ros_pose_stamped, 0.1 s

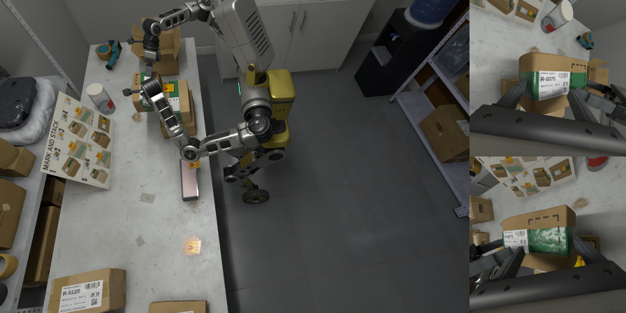R 529 -131 312, 28 48 -83, 21 -88 -43, 95. L 521 -13 316, 33 -55 -77, -13 -83 54, 81. Base. Camera 222 758 1138, -7 -47 -88, -100 8 3
right_pose: {position: {x: 0.5291, y: -0.1310, z: 0.3121}, orientation: {x: -0.955, y: -0.071, z: -0.163, w: 0.237}}
right_gripper: {position: 0.0949}
left_pose: {position: {x: 0.5209, y: -0.0129, z: 0.3156}, orientation: {x: 0.939, y: -0.014, z: 0.179, w: 0.292}}
left_gripper: {position: 0.0812}
base: {forward: 0.0000, left: 0.0000, turn_left: 0.000}

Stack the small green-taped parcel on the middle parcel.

right_pose: {position: {x: 0.4755, y: -0.1384, z: 0.3126}, orientation: {x: -0.951, y: -0.081, z: -0.157, w: 0.254}}
right_gripper: {position: 0.0919}
left_pose: {position: {x: 0.4675, y: -0.0351, z: 0.3152}, orientation: {x: 0.935, y: -0.022, z: 0.177, w: 0.307}}
left_gripper: {position: 0.0784}
